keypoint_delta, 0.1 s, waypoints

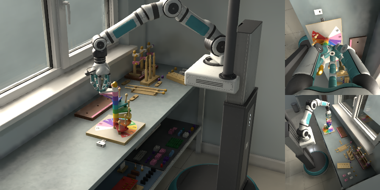R -217 869 2004, 0 100 1, 2 -1 100, 10, tips 0 -14 146, 12 -4 147, 6 10 146, -7 11 146, -13 -4 146. Base. Camera 1865, 0 41 91, 100 0 0

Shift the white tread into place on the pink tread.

R502500495501500509498501489t500510494i484505491m493487491r507486491l515504491 B500500500
